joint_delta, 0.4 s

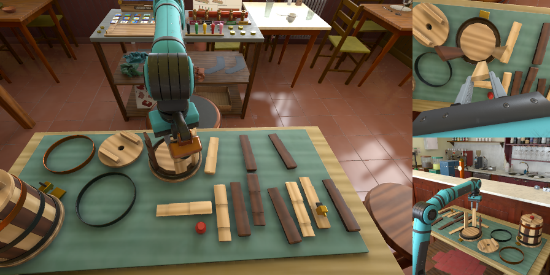R joints -26 13 74 -2 99 -14, 696 307 231, -9 -7 -99, -64 77 0, 36. Base. Camera 1002 485 661, -62 -18 -76, -32 95 3

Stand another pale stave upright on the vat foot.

R500498506500497501464 B500500500
